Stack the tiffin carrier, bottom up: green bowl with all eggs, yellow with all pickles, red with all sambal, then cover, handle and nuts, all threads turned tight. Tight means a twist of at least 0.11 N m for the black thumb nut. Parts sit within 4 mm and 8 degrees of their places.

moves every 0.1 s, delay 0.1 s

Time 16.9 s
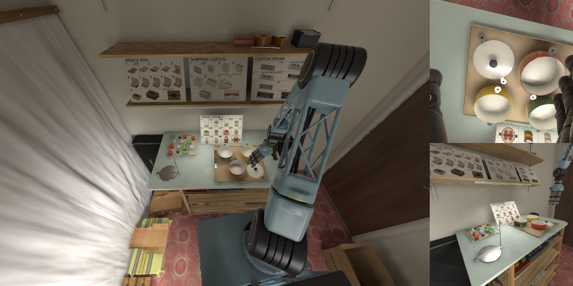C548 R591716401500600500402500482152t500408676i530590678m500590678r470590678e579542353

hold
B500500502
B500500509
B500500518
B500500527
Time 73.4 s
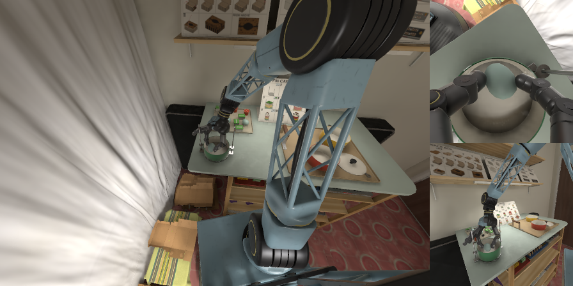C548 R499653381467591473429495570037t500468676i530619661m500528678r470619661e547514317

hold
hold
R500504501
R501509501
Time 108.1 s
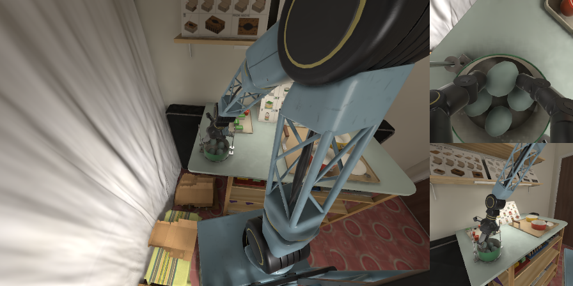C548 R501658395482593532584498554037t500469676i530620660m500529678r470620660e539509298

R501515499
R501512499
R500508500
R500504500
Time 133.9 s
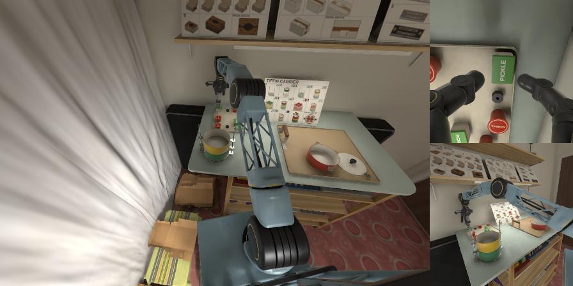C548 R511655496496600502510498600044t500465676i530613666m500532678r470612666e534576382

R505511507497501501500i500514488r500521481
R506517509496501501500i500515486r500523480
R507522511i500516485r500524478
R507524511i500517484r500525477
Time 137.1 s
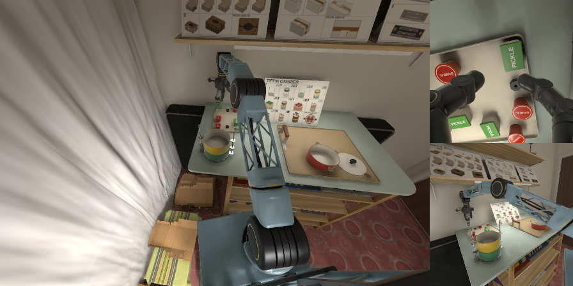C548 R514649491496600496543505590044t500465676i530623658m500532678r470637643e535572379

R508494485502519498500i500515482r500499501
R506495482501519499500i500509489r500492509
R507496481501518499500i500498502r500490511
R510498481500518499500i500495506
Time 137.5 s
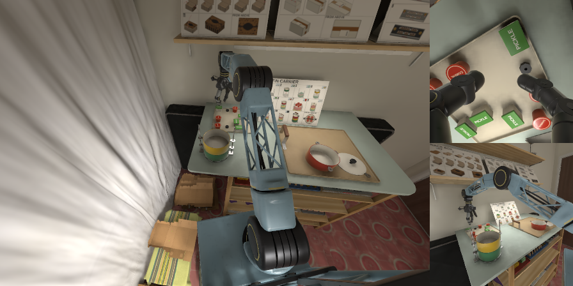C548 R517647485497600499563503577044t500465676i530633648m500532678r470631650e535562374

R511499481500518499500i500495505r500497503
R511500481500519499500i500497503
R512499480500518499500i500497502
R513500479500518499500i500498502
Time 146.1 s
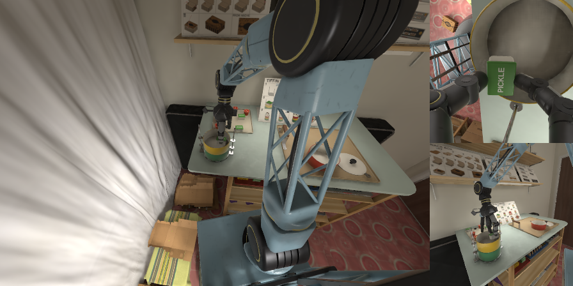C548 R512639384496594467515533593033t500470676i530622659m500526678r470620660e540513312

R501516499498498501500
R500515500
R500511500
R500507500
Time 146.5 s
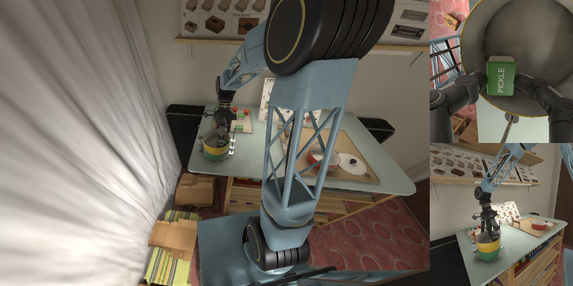C548 R513646383496593464512536593033t500470676i530622659m500526678r470620660e540515316

R500504500
hold
hold
hold
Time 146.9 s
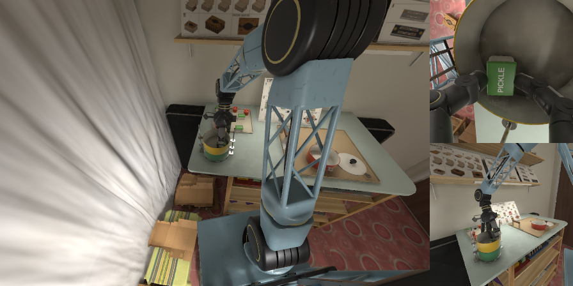C548 R513648383496593464512536593033t500470676i530622659m500526678r470620660e540515318

Rt500504499m500494498r500502498
Rt500501500m500499500r500501500
Rt500499500m500501500r500499500
Rr500499501
Rt500499500m500500499
Rt500498500m500501500
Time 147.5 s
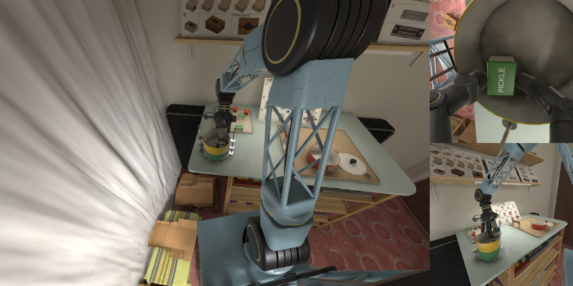C548 R513648383496593464512536593037t500469676i530622659m500529678r470620660e540515318

Rt500498500
hold
R500497500t500500499m500501500
R500492500t500501500
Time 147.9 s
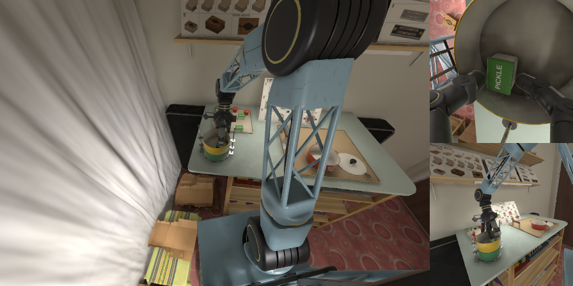C548 R513648383496593464512536593039t500467676i530622659m500529678r470621660e540515317

R500486500m500501500
R500482500t500500501i500502499r500502498
R501478506t500499500i500502498r500503497
R503475517501500500500i500502499
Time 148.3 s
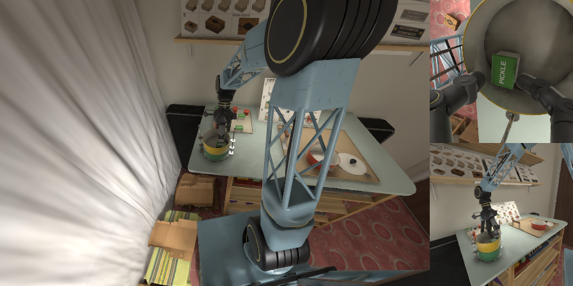C548 R513643383496593465512536593039t500468676i530622659m500530678r470621660e540514315

R503476530502500500500i500501499r500502498
R502480542503500500500r500502499
R500488550504500500500
R498497554506500500500i500502498
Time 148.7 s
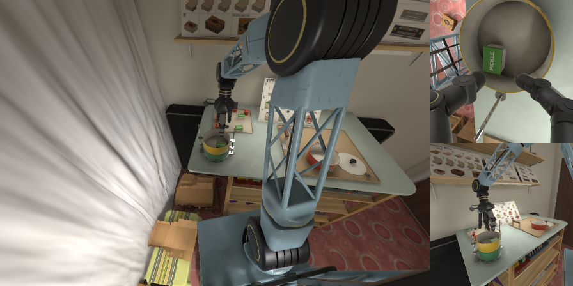C548 R514633395496594468512533594040t500467676i530623659m500530678r470624657e540515317

R495506554507499500500
R493512553508499500500i500503497
R493516552508500501500i500505496
R493517552509500501500
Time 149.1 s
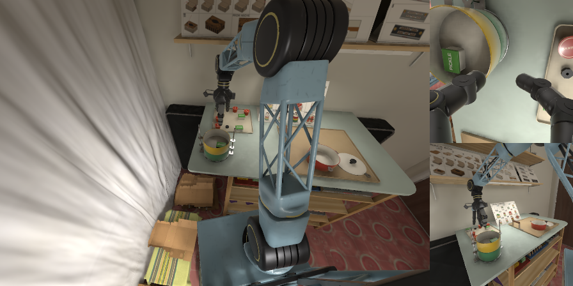C548 R512634417496597475511525596040t500467676i530621660m500530678r470625657e538521330

R494517552509500500500e498520531
R493518552508500500500
R495517552508500501500
R496515553507499501500
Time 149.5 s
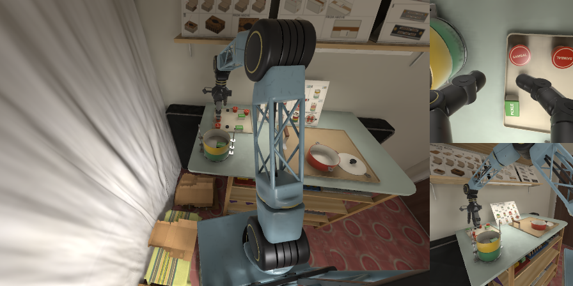C548 R509641438496599485511515598040t500467676i530623658m500530678r470625657e537530344

R498511553507499500500
R500510555506500500500
R502507555506500500500
R503506555505500500500
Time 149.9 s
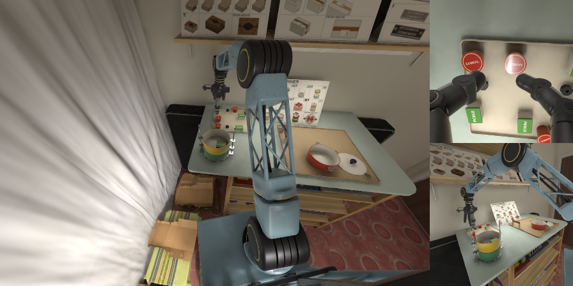C548 R508645461496600493510507599040t500467676i530624658m500530678r470625657e535542357

R503506554504500500500
R504508552503500501500
R505511549503500501500
R506517543
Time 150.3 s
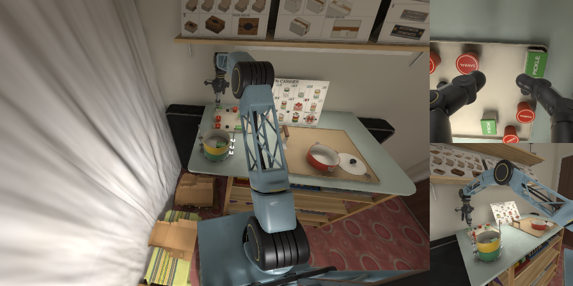C548 R510648485495600498510503600040t500467676i530624658m500530678r470625657e533566376

R505521533
R503521519
R503515511i500506494r500508493
R503512507500500500500i500513489r500512489
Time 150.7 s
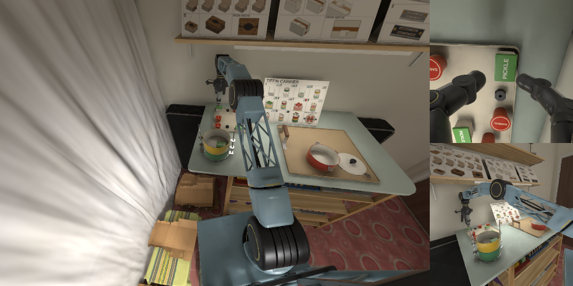C548 R511654496495600500510500600040t500467676i530615665m500530678r470614666e533577382

Ri500513489r500514487
Ri500518484r500516486
Ri500517484r500514489
R503506506t500498500m500502500r500516487
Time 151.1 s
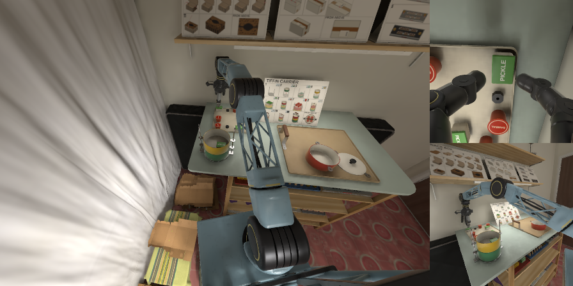C548 R511655496495600503510498600040t500467676i530614666m500530678r470613665e533575381

R504510508r500518485
R505515509496501500500r500519484
R506521510i500517485r500521482
R506525511494500500500i500519484r500522481
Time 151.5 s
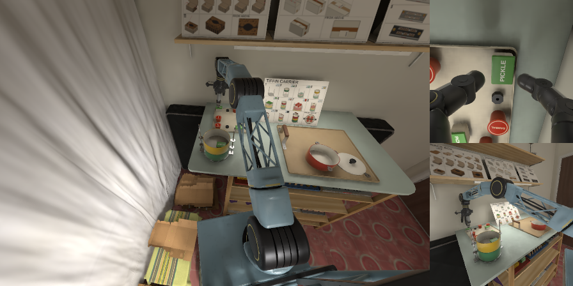C548 R511656497496600503510497599043t500465676i530614664m500532678r470613666e533575382

R506525510i500521482r500523480
R505523510i500522481r500526477
R505522510i500524479r500528474
R505520510i500525477r500529472
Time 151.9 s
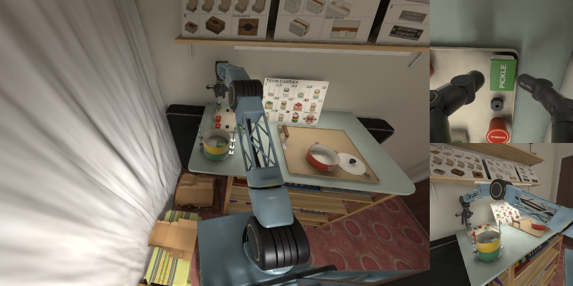C548 R511662497496600503510497599044t500465676i530613665m500532678r470611667e533577383

Ri500526476r500530471
Ri500526475r500529472
Ri500528471r500531468
Ri500530469r500532466
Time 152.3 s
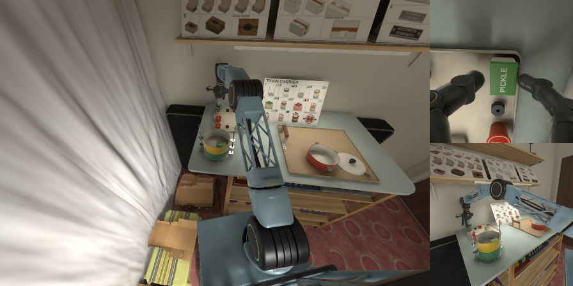C548 R511665497496600503510497599044t500465676i530615665m500532678r470614666e533577383

R506508512i500531467r500533464
R506504513i500532465r500534462
R506497514i500529468r500535460
R506489514i500532463r500535458
R506483514i500533462
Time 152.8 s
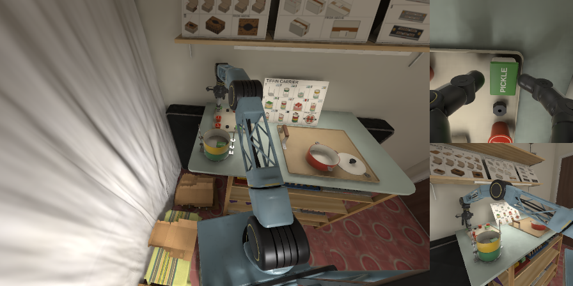C548 R511664496496600500510500599044t500465676i530616664m500532678r470615665e533580384

R506481514i500533462r500536457
R505481514r500536456
Ri500533461r500537455
Ri500534460r500537453
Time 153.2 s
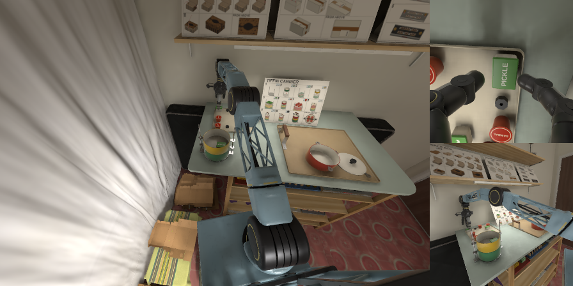C548 R511660495495600493510508599044t500465676i530616664m500532678r470615665e533587386

Ri500534459r500536456
R504493514i500534458r500536455
Ri500534457r500536454
Ri500535456r500536454
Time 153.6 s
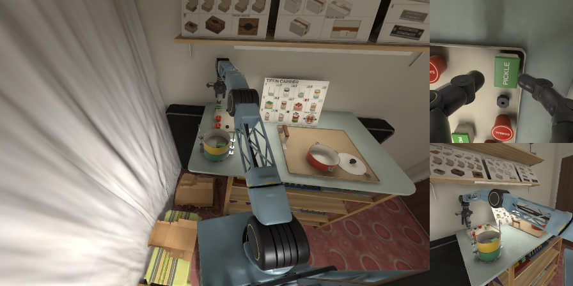C548 R511659495495599491510510599044t500465676i530618662m500532678r470617663e533589387

R505491515i500535455r500536454
R507487515i500535454r500535454
R512480513i500535453r500535453
R521472511510501499500i500534454r500535454
R526465510511501499500
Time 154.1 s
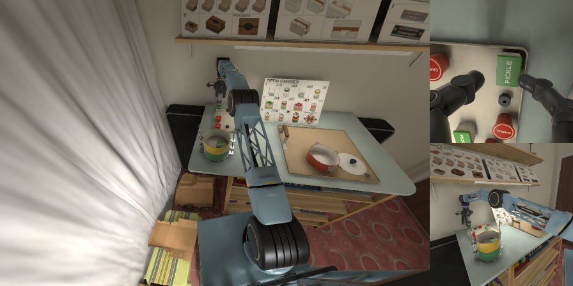C548 R512658494494599490509511599044t500465676i530621660m500532678r470619661e533589387

R523458510512502498500i500531457r500534454
R512462511512503498500i500531457
R492484514
R481510516508502499500
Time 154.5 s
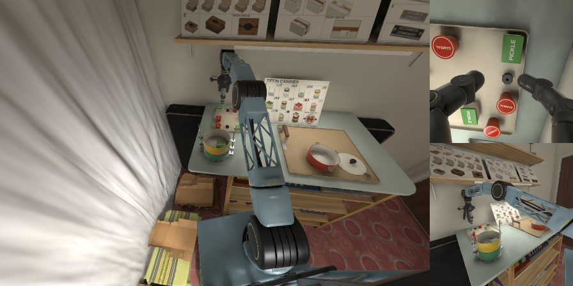C548 R518646493495600493508507599044t500465676i530625657m500532678r470622659e537577383

R480526517
R484533516i500529459
R491531516i500528461r500528459
R496523517i500527462r500526462
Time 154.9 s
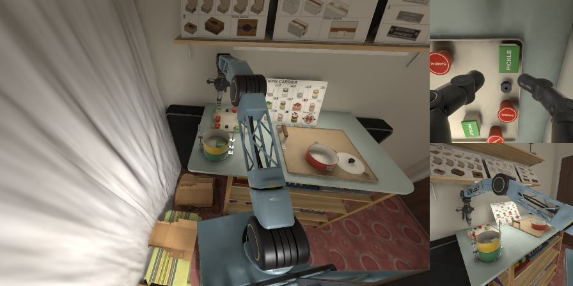C548 R512651494495600503514498599044t500465676i530627655m500532678r470628654e533570380

R500506505499500500500t500501500i500527462r500526462
R500507502i500531459r500529459
R502502506497497499500i500526463r500524463
R504496512i500522466r500518472
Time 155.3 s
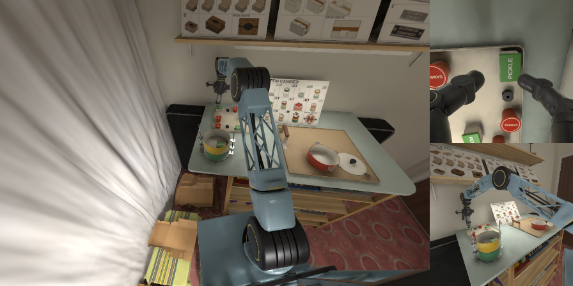C548 R511654491495600507518494598044t500465676i530631650m500532678r470635646e534564375

R504497513i500522467r500517474
R504497513499498500500i500521469r500516476
R503498509i500520470r500515478
R502499503r500515479
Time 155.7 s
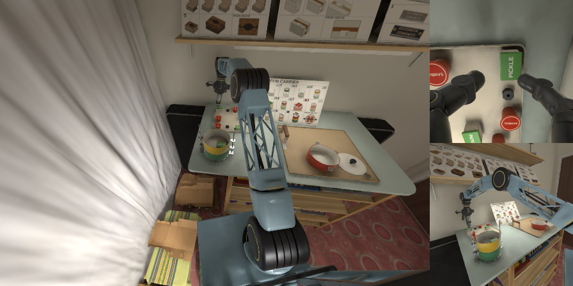C548 R511654491496600506517495598043t500466676i530631650m500532678r470634647e533564376

R501496496i500518475r500514481
R500490490r500511484
R499483479500498499500i500512482r500499501
R498480467499495496500i500501499r500492509
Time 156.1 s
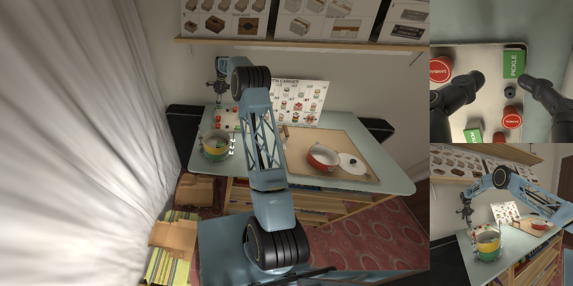C548 R511652488496600506515495599043t500466676i530636644m500532678r470635646e533561372

R503480459498493494500i500493508r500490511
R512485454497492493500i500491510r500492508
R522492453497491493500i500490510r500496504
R529496454497492494500i500493507
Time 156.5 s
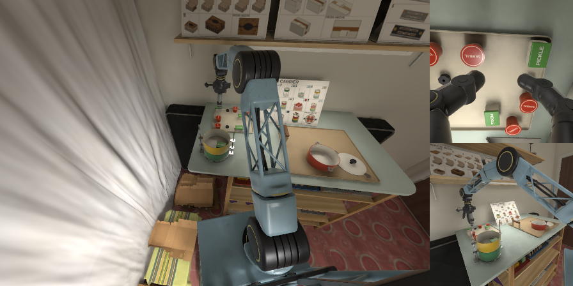C548 R513645473502600504506496600043t500466676i530632650m500532678r470626655e533546361

R535500457497494495500
R539503461497496496500
R541506464497497496500
R542508466498498497500
